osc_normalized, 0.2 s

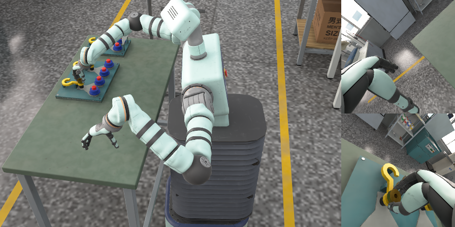R 651 -235 865, 0 1 -100, 79 -61 -1, 22, tips 10 22 104, 18 57 105, 3 55 104. L 392 428 1088, 0 0 -100, -100 0 0, 81, tips 13 10 103, 18 -89 104, 3 -89 105. Base. Camera 100 1316 2022, 5 -75 -66, -100 -4 -2

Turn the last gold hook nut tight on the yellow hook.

[0.000, 0.002, 0.000, -0.001, -0.006, -0.159, 0.45, -0.020, -0.036, 0.002, 0.006, 0.024, 0.007, 0.000, 0.016, 0.005, 0.002, 0.004, -0.002, 0.000, 0.000, 0.000, -1.00, 0.000, 0.000, 0.000, 0.000, 0.000, 0.000, 0.000, 0.000, 0.000, 0.000, 0.000, 0.000]
